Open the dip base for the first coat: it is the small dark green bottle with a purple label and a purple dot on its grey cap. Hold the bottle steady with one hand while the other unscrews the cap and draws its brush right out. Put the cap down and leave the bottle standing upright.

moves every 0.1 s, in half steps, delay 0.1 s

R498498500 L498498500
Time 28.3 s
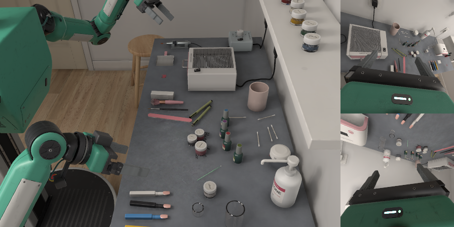C540 R472648382573562529448523582110e380675319 L488635545568558455467469411110e402672607

R500500504494496498500 L500500494504508498500
R505502512484488495497 L503504486510522495496
R508502521477482492500 L508508477515532493500
R512504525475478492497 L510508471517536493497
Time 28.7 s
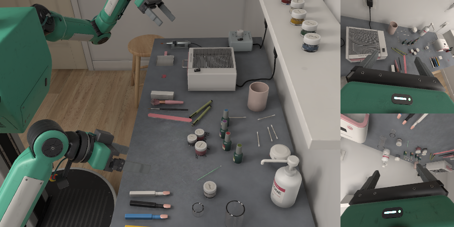C540 R473649384573563528444530577107e381674319 L489636543564559451458475413106e403672607

R513506531473478492500 L515510465517536493500
R517506536471476492497 L517512461517536493496
R520508544469476491500 L520514455517536491500
R524510548471476492496 L524516452517536491496
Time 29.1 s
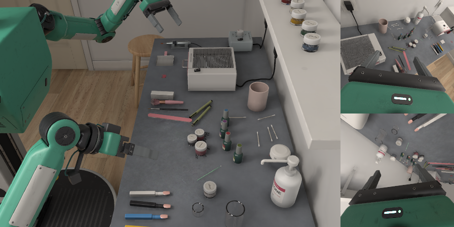C540 R477650391572564527435548558101e388671319 L492638535553563443435488425099e409669606

R524510550471476492500 L524520448517536493500
R526510550471474490497 L527520446517536493496
R528510552471474490500 L527520444517536493500
R528512554471476492496 L527520446517536493496
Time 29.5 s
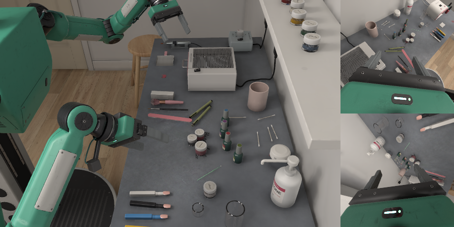C540 R483653402571565526430563533094e400670324 L498643524541568439417500444091e420668600

R528512554469476491500 L527522446517536491500
R528512552469476489497 L526522448517534491496e554498452
R528512552471476490500 L526522448517534493500e554496450
R528514550471476492496 L526522448517536493495e552492450
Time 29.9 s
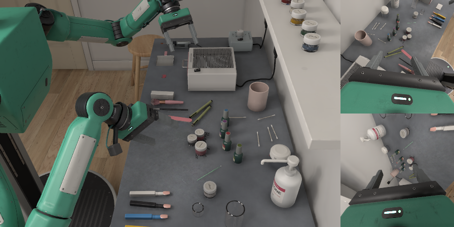C540 R489656413571566523431572505087e412670331 L504648513529574439406511468083e431667591

R528516550471476492500 L526522448517536491500
R528516552471476492497 L526522448517534491496
R528516552471474490500 L526522450517534493500
R528516550471474490496 L526522450519536494496
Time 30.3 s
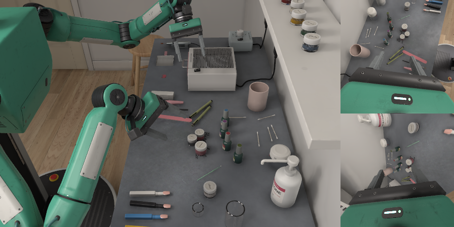C540 R496660425571567521437574477080e422668338 L511653502517580442402518496074e442665581

R528516548471476492500 L528524450517536493500
R530518549469476491496 L528524450517534491496
R530518549471476490500e535494539 L528524452517534491500
R530520549471476490497 L526524452517536493496
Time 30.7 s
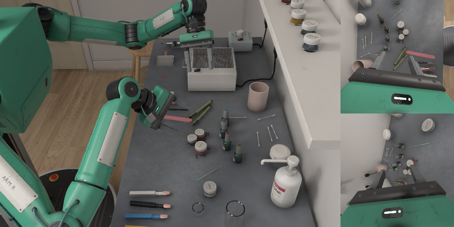C540 R503664435572567519449570449072e431665345 L517659491507586450405522524066e451661570

R530522547471476492500 L526526454517536493500
R532522547469476491496 L528526454517534491496
R530526547471476492500 L528528454517534491500
R530526545471474490497 L528528454519536492495
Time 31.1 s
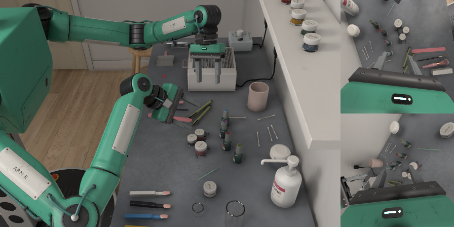C540 R510669445573566517464558427065e438663353 L523665481500592460416522550058e458656558

R531528541471474490500 L528528456519536494500
R531530539471476492497 L528528458517534493497
R529530535471476492500 L525530462517534491500
R528530530469476489500 L523528466517536491500
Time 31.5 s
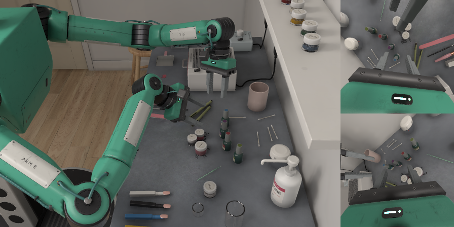C540 R517676454574565516482542411059e443660359 L530672471496596473434518573050e464649545

R524530524469476489500 L519526469517536491500
R522528520471476492496 L518524473517534491495
R519526514473476492500 L514524479517534493500
R517522511473476492500 L511522483517534493500
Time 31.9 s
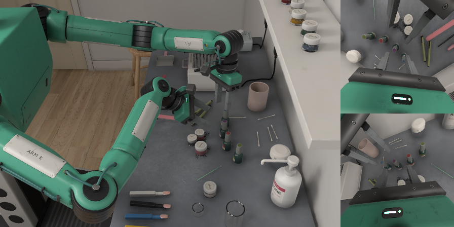C540 R523683459576563515501521402055e447657364 L534678465496599486456511589045e467644534

R513520507473478492500 L509520489517534493500
R510518505475480492500 L509514493517534491500
R506512502482486495500 L504510496513526493500
hold
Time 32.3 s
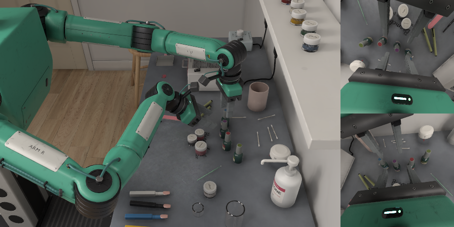C540 R526687460577562515518501402055e449653365 L537683462499600499480501598045e468640526

hold
L498496500500500500500
hold
L498498500
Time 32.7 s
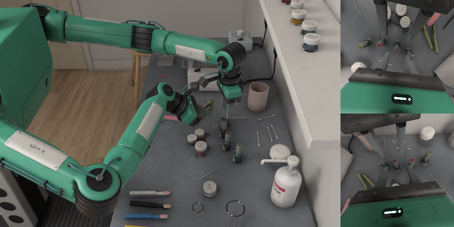C540 R526688460577562515519500402055e449653366 L537683462500600500483500599045e468640524

R496496500
hold
hold
hold
R500510504500500500496 L496502500500500500497
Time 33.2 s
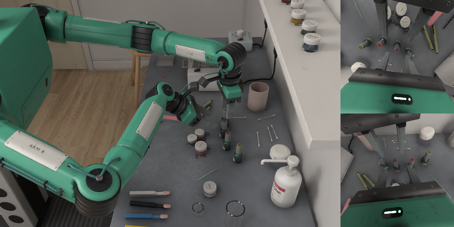C540 R526687460577562515519500402055e449653365 L537683462500600500483500599045e468640524

R502524506500500500491 L496506500500500500495
R507538509 L496512500
R515546509e496528520 L496518500500500500496e497516490
R521548510e498528524 L496526500
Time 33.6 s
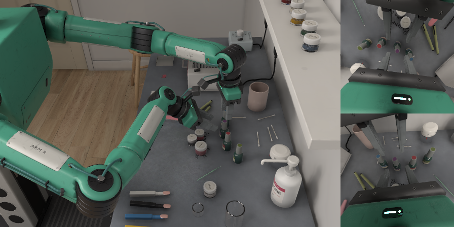C540 R527694461577562515519500402046e449655367 L536685462500600500483500599036e468641524

R527544508e500522526 L494530500500500500496
R528536506 L496530500
R526530506500500500497 L496530500500500500496
R522522506 L498528500
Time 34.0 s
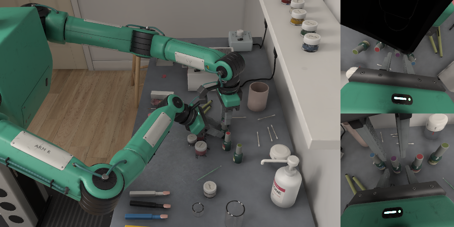C540 R533703463577562515519500402046e448660372 L536692462500600500483500599028e467645524

R518516505 L498522502
R512508503 L498516502
R506504500 L498510502
R502500500 L496504500
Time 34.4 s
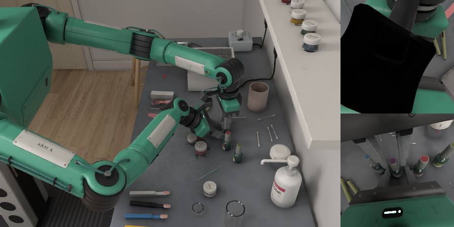C540 R537706464577562515519500402043e449661375 L536696462500600500483500599028e466647524

L496500500
R498498500
R498498500500500500460
R498498500500500500460 L498498500
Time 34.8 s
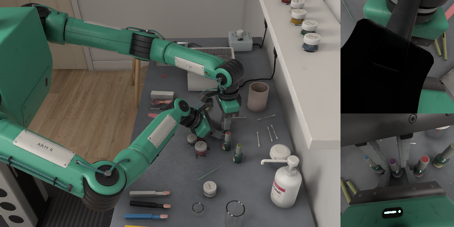C540 R537707464577562515519500402043e449661375 L536697462500600500483500599028e466647524

R498498500500500500461
hold
hold
hold
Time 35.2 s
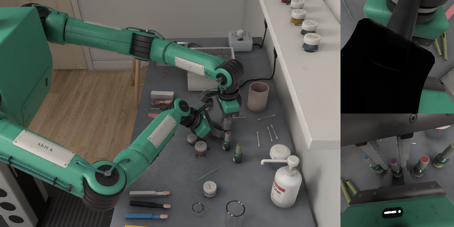C540 R537707464577562515519500402029e449661375 L536697462500600500483500599028e466647523

hold
hold
hold
hold
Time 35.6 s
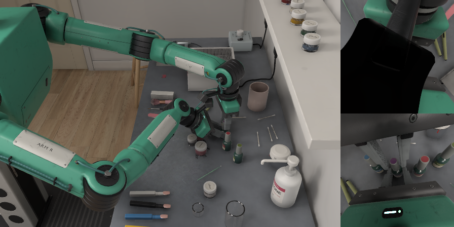C540 R537707464577562515519500402029e449661375 L536697462500600500483500599028e466647523

L496496502
hold
hold
L496498500
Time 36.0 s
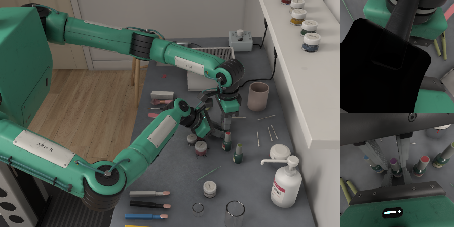C540 R537707464577562515519500402029e449661375 L536697462500600500483500599028e466647524

hold
hold
L498498500
L500498498500500500472
hold
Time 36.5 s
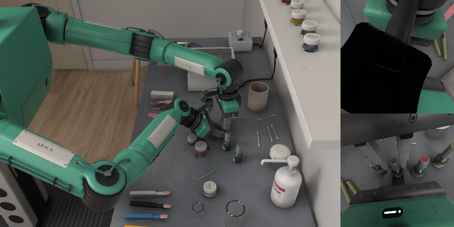C540 R537707464577562515519500402029e449661375 L536697462500600500483500599028e466647524

L498496498
hold
L498496500500494498500
L498498500500456498500
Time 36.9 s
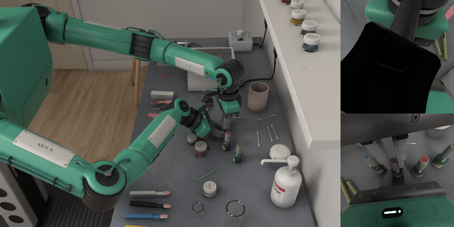C540 R537707464577562515519500402029e449661375 L536697461499600500483499599016e466647523

L498498500500416498500
L498496498500394498500e493514485
L498496498500390498500
L496498500500390498500
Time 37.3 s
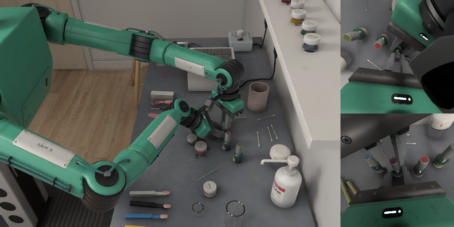C540 R537707464577562515519500402029e449661375 L536697461499600501438499578016e466648522

L496498500500392496500
L498498500500392496500
L498498498500392496500e495514484
L498498498500392496500
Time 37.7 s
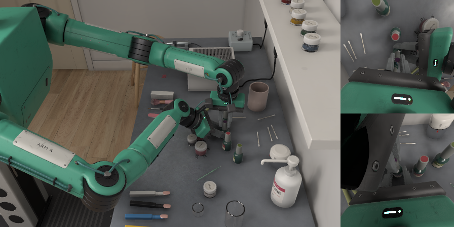C540 R537707464577561515519500402029e449661375 L536697462499600500401499510016e465651521

L498498498500392496500
L498498498502392498500
L498498498502392498500e494512479
L498498498502392496500
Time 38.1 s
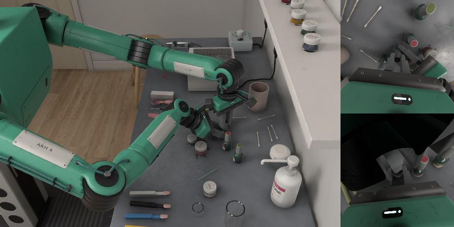C540 R537707464577562515518501402029e449661375 L536696461499600500423499437016e464653519

L498498498502394496500
L498498500502392498500e499498492
L498498500502392498500
L498498500502392498500e500494494
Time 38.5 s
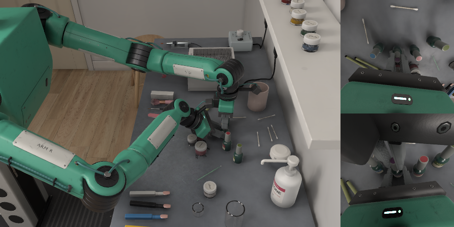C540 R537707464577562515519501402029e449661375 L536696461500600499491499400016e463656518

L498498500502392498500
L498498500502392498500
L498498500502392498500e502492494
L496498500502392498500
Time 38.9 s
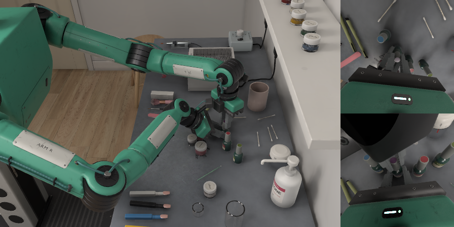C540 R537707464577562515519501402029e449661375 L536696461500600499564499424016e463657517

L498498500502392500500e500490494
L498498500502392500500
L498498500502400500510
L496498500500436500509
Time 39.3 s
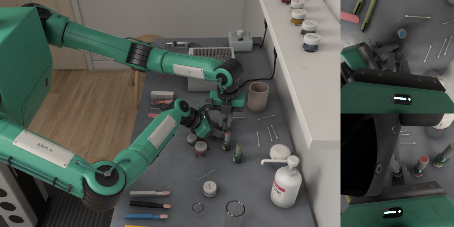C540 R537707464577562515519501402029e449661375 L536696461500600500600500492016e463656518

R498498502498500498500 L496498500500476500500
hold
L498498502500508500500
L498498500500546500500
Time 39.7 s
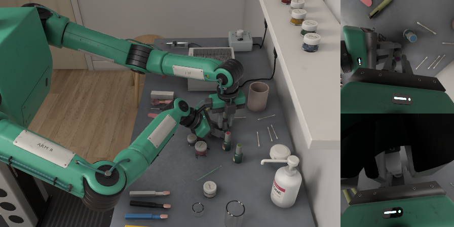C540 R537707464577562515519500402029e449661375 L536696461500600500598500521025e463657517

L498498502500586500500
L498496502500608502500
L498496502500612502500
L498498502500612502500
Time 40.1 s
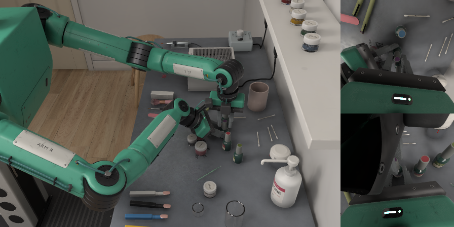C540 R537707464577562515519500402029e449661375 L536696461500600500595500469025e464655519

L498498502498612502500
L498496500498612502500
L498498500498612500500
L498498502500612500500
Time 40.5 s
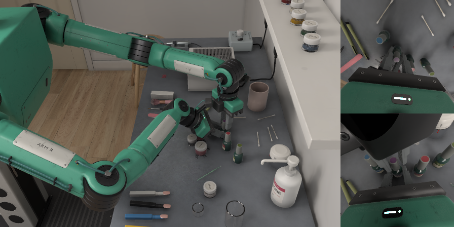C540 R537707464577562515519500402029e449661375 L536696461500600500542500409025e465651521

L498498502500612502500
L498496500500612502500e502488496
L498496500498612502500
L498496502498612502500
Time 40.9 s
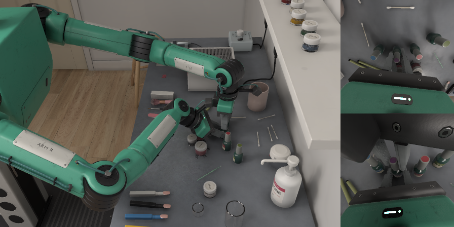C540 R537707464577562515519500402029e449661375 L536696461500600500462500408025e466648522

L498496502500612500500
L498498500500612500500
L498498500500612502500
L498498502500612502500e500494494
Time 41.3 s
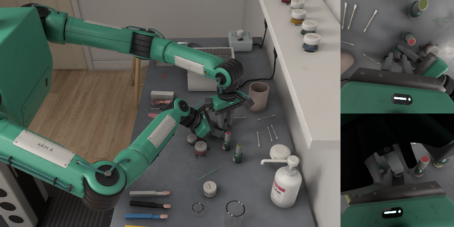C540 R537707464577562515519500402029e449661375 L536696461500600500406500465025e467646524

L498498502498612502500
L498498502498612502500
L498496502500612502500
L498498500500612500500
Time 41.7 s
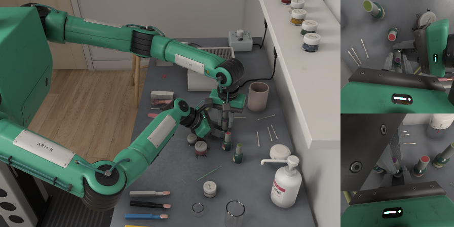C540 R537707464577562515519500402029e449661375 L536696461500600500411500545025e467644525

L498498500500606500500
L498496500500566500500
L498496500500526502500
hold
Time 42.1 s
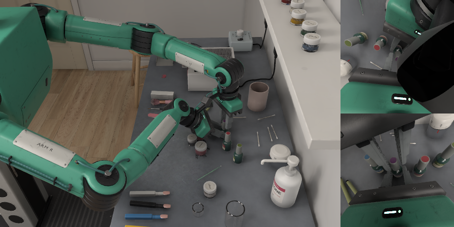C540 R537707464577562515519500402029e449661375 L536696461500600500460500592025e468642525

L498498500500500500475
hold
hold
hold
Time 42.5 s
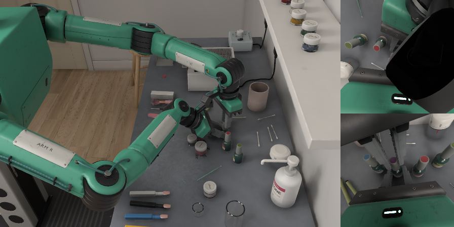C540 R537707464577562514518500402029e449661375 L536696461500600500462500592016e468642525

L496498500500492500500
L496498500500452498500
L496498500500412498500e497516490
L498498498500390498500
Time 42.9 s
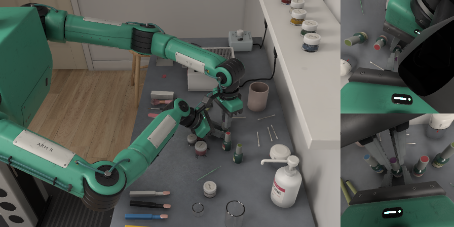C540 R537707464577562515518500402029e449661375 L536696462500600500449499586016e468642525

L498498498500386498500
L498498498500386498500
L498500498500386496500
L498500498500386496500
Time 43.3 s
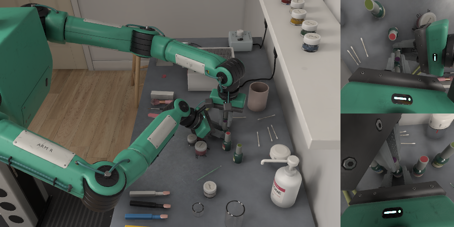C540 R537707464577562515518501402029e449661375 L536696462499600500403499523016e467644524

L498500498500384496500
L498500498500384496500e495516490
L498500500500386496500
L500500500500386496500
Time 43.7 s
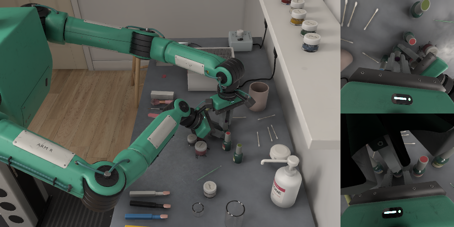C540 R538707463577561515518501402029e449661375 L536696461499600500417499444016e466647523

L500500500502384496500
L500500500502386498500
L500500500502386498500e493514483
L500500500502384496500
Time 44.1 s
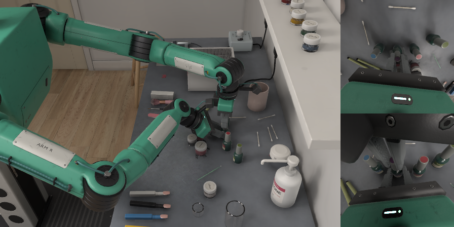C540 R538707464577562515518501402029e449661375 L536696461499600499486499401016e466649522

L498500500502386496500
L498500502502386498500
L498500502502386498500
L498502500502386498500e494514477
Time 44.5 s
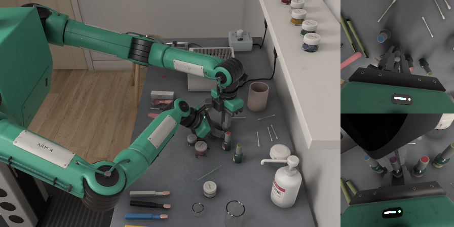C540 R537707464577562515519500402029e449661375 L536695461500600500563500423016e465652521

L498500500500394498500
L498498502500432500500
L498496502500474500500
hold
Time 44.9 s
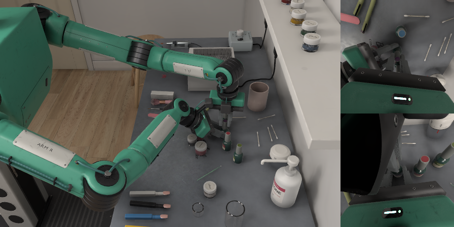C540 R537707464577562515519500402029e449661375 L536695461500600500598500482016e464655519

hold
hold
L498496500500500500510
L498496500500500500509
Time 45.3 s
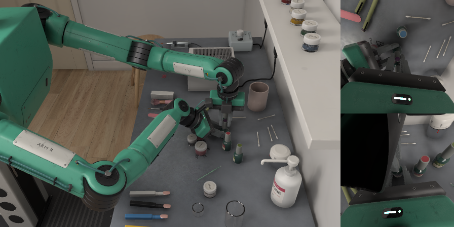C540 R537707464577562515519500402029e449661375 L536695461500600500599500484016e464655519

hold
hold
L498500502492500501500
L498504500476500504500
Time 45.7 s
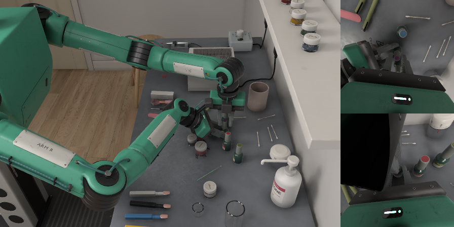C540 R537707464577562515519500402029e449661375 L536695461500600500599500484025e464654518

L498506500463500505500
L496504500459500505500
L496500500459500505500
L496500498459500507500
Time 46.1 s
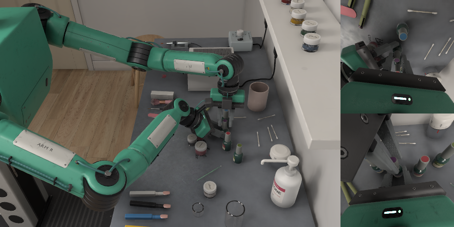C540 R537707464577562515519500402029e449661375 L536696461497597478599500484025e462660525

L496498498461500507500
L498498498459500507500
L498498500459500507500
L496500500459500507500
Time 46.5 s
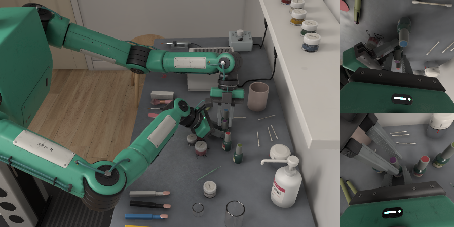C540 R537707464577562515519500402029e449661375 L536696461492587451599500484025e459666530

L496498498470500504500
L498498500486500501500
L498496498496500500500
Le501500488
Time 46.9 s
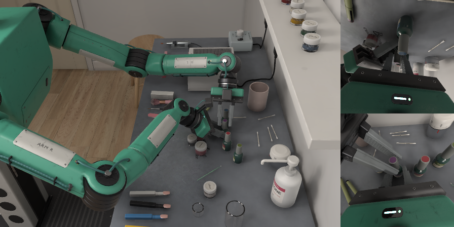C540 R537707464577562515519500402029e449661375 L536696461489574434599500484025e457671532

L498498500500500500475
hold
hold
hold
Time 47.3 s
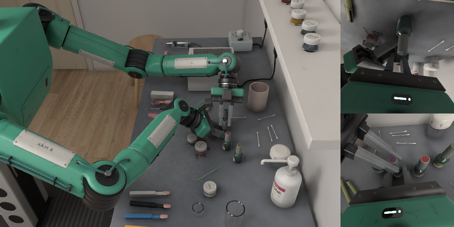C540 R537707464577562515519500402029e449661375 L536696461489574433599500484018e457671531

L496496500
L496490500
L496490500
L498492500
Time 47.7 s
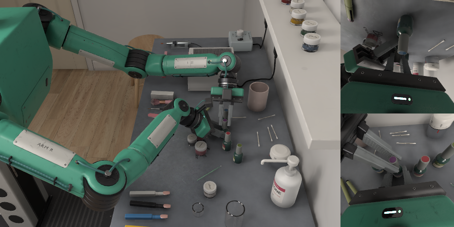C540 R537707464577562515519500402029e449661375 L536695461489574433599500484017e457671531

hold
hold
hold
hold
